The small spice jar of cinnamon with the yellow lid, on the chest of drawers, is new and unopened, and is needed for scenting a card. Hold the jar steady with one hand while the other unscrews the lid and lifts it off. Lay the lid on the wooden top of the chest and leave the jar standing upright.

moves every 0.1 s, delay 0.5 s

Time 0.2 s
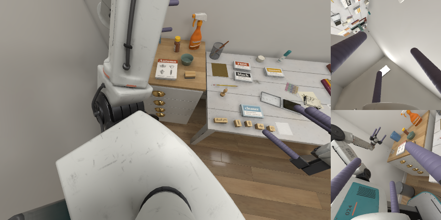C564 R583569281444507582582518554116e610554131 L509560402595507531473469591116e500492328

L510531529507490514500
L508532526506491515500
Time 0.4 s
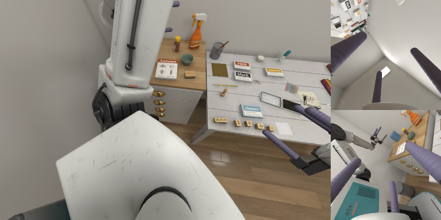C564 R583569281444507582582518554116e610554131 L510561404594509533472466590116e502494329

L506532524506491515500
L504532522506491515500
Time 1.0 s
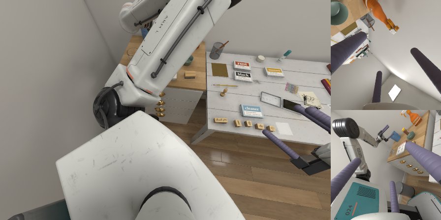C564 R583569281444507582582518554116e609554131 L517580422582529550471446579116e527514332

L498526510502493517500e507497484
L498525508501493517500e506496484
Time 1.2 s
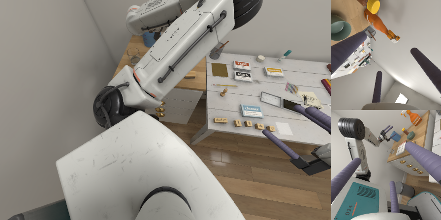C564 R583569281444507582582518554116e609554131 L518588427574536556473439575116e535524331

L498523506501493518500e505495484
L499521504500494518500e503493485
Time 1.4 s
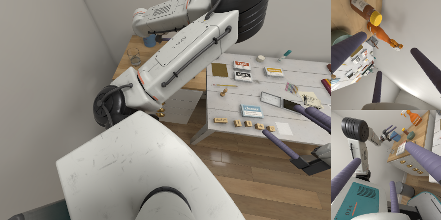C564 R583569281444507582582518554116e609554131 L519595431566543562476434571116e540530328

L499518502499494517500e497485487
L499516500498495516500e489476491
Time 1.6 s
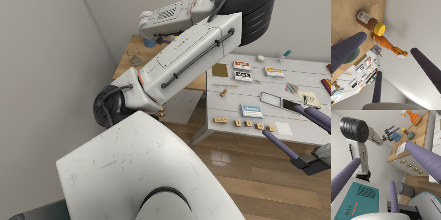C564 R583569281444507582582518554116e609554131 L519601433557549566482430569116e542530326

L500513500498496516500e484473496
L500511499498496515500e483474499
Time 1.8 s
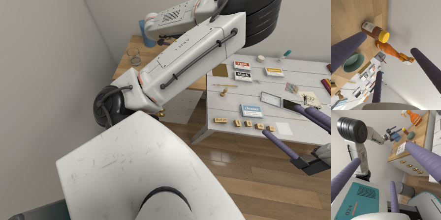C564 R583569281444507582582518554116e609554131 L519607435547556569488427567116e543529323

L500508498498496512500e484479501
L500505499498498508500e488486502
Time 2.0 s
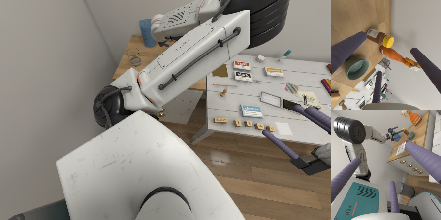C564 R583569281444507582582518554116e609554131 L519612436536561570495426567116e543527320

L500503499499499505500e492492503
hold
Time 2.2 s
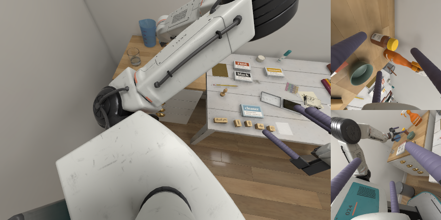C564 R583569281444507582582518554116e609554131 L519615436526566571502427568116e541522318

hold
hold
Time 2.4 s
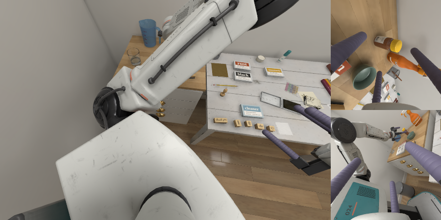C564 R583569281444507582582518555116e609554131 L519617436516569571507428569116e537516317

hold
hold
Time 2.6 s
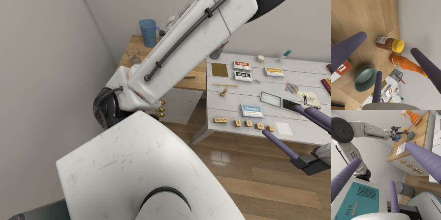C564 R583569281444507582582518554116e609554131 L520618436512571570510429570116e535513317

L498499500
hold
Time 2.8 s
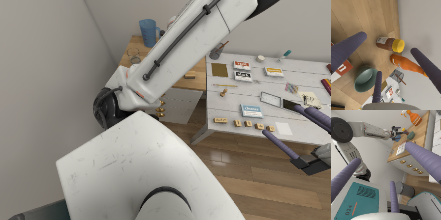C564 R583569281444507582582518554116e609554131 L520619436511571570511429570116e534512318

L498499499
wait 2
L499502503
L500507506500500500472e497503510
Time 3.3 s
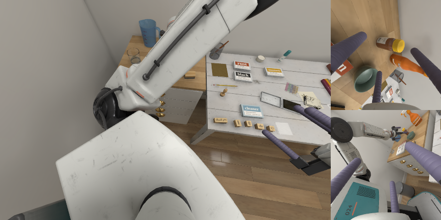C564 R583569281444507582582518554116e609554131 L520619436511571570511429570116e534512318

L500513511e494505518
L501518516500500500460e494508523
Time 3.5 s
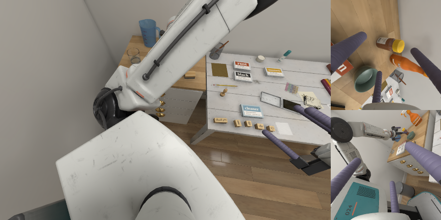C564 R583569281444507582582518554116e609554131 L519619436511571570511429570116e534512318

L502520519500500500460e493511527
L502521518500500500465e492511527
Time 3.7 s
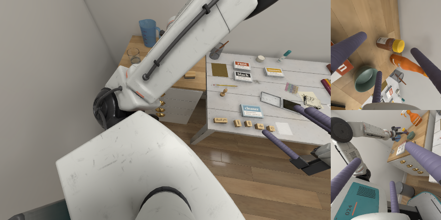C564 R583569281444507582582518554116e609554131 L519618436511571570511429570116e534512318

L501518515e492510523
L500514511e494509518
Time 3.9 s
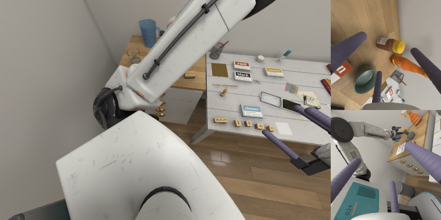C564 R583569281444507582582518554116e609554131 L520620437511571570511429570116e533512320

L500508506e495505512
L500503502
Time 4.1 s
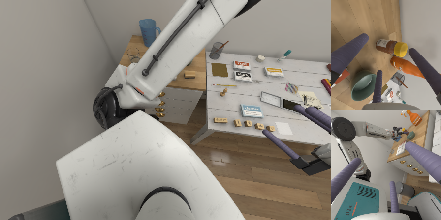C564 R583569281444507582582518554116e609554131 L520624441511571570511429570094e532514325

hold
L499499500
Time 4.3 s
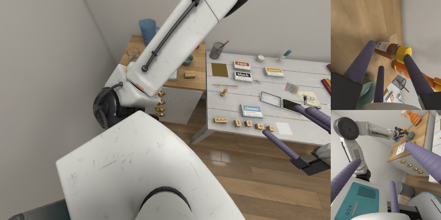C564 R583569281444507582582518554116e609554131 L521629445510571570511429570059e530516330

hold
L499500500
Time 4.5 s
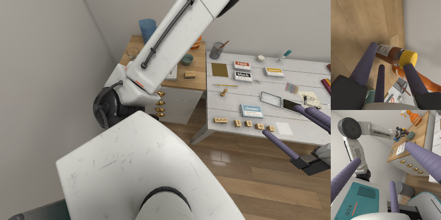C564 R583569281444507582582518554116e609554131 L521632447510571570511429570059e528518334

L499500500500500500475e496499503
Le494497504
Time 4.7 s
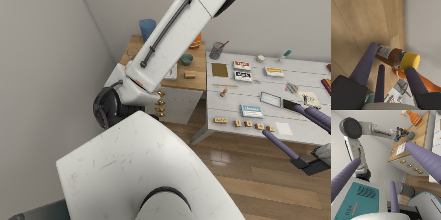C564 R583569281444507582582518554116e609554131 L521634448511571570511429570059e527518336

hold
hold
hold
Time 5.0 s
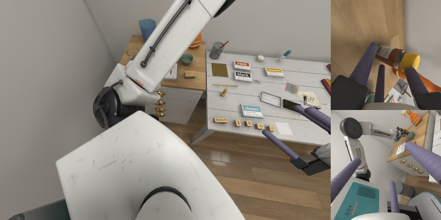C564 R583569281444507582582518554116e609554131 L521633448511571570511429570059e527518336

hold
hold
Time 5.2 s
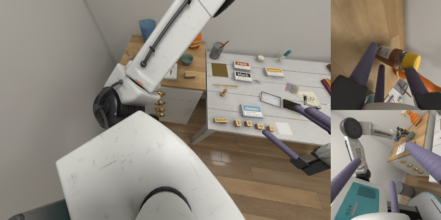C564 R582569281444507582582518554116e609554131 L521634448510571570511429570059e527518336

hold
hold
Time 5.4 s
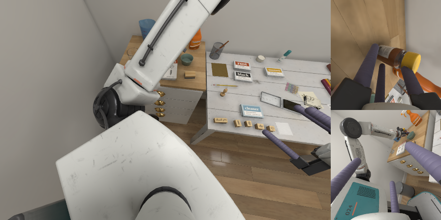C564 R583569281444507582582518554116e609554131 L521634448510571570511429570051e526517337

hold
hold
hold
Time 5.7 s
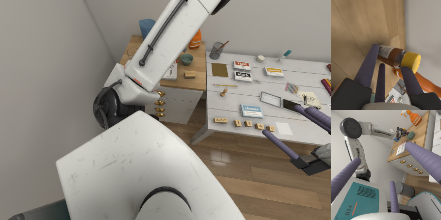C564 R583569281444507582582518554116e609554131 L521634448510571570511429570050e526517337

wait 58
R499500502499499499500 L500496499
R498501506497498497500 L500492497500502500500e489490502
R497503512493496495500 L502485494500505500500e479480502
R497505517490494494500 L503479490500509499500e474475499
R497506521489493492500e513464539 L505475484500513499500e470471495
R498506524488493491500 L508474478499515500500e465469493
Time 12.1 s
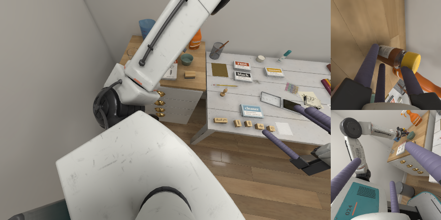C564 R583569281444507582582518555116e609554131 L521634448510571570511429570050e526517337

R499507525488492491500 L511475474499517500500
R500507525488492491500 L512480472500517500500
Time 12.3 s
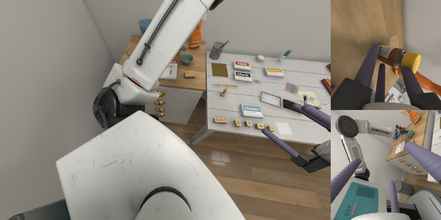C564 R582570283442511581581517556116e610551133 L522631448512571570513429570050e524515337

R501507527488493491500e503471553 L513485470500517499500e477482491
R502507528488493491500e503479554 L514488468500517499500e479485491
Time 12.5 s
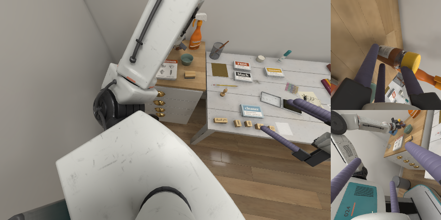C564 R582571287439521576579518559116e613544139 L523626445518571569518429568050e518510336

R503508529488493492500e499481557 L515490467500517500500e476487494
R503508530488493492500e494480559 L515493467499517500500e475489496
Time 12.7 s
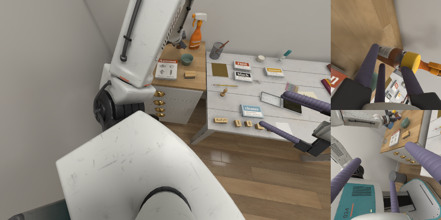C564 R582573293436532570577518562116e615535149 L525621440526571566526430566050e511503334

R501508531489493491460e492486560 L514495467499517500500e476491498
R500508532489493491460e492493560 L513497467500516499500e478493500
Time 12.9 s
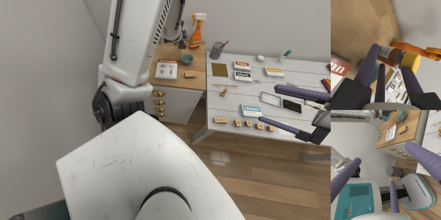C564 R582574299434543562574519565116e616526161 L528617433534571562535429562050e504497332

R501508533489494491460e489496561 L513498468500516499500e480495502
R500509533490494491462e489504559 L514498469500515500500e483496502
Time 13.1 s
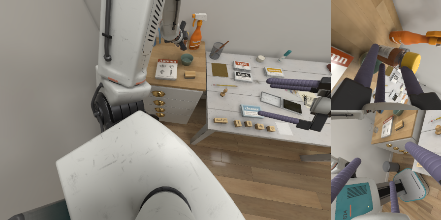C564 R583576305434553553571521567116e617521172 L531615426542571557542429557050e500493329

R498509533491494492500e491513557 L513499469499515500500e487498502
R496509533492494492500e486514557 L513499470499515500500e500499498
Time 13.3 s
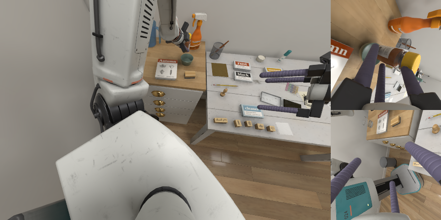C564 R584578312435562544568523569116e615517186 L534613419549571551549430551050e494490328

R492509533492494491500e480515557 L513500469500515500500e508500497
R488509534492494490500e479522557 L513501468500515500500e503500499
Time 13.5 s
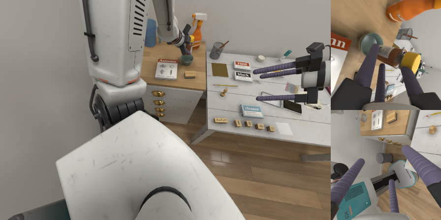C564 R584580320437570534566525571086e614515199 L538613412555571545555429545050e490489327

R482509533493494489500e477526555 L513501467500515499500
R477510531493493487500e471527552 L514501466500517499500
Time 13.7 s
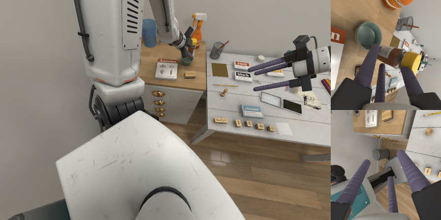C564 R584583328440576525564526572065e611515212 L541613405559571538560429538050e486487326

R474510527495494485500e465518546 L515501464500518500500
R473509521497494483500e461506535 L516502462499518500500
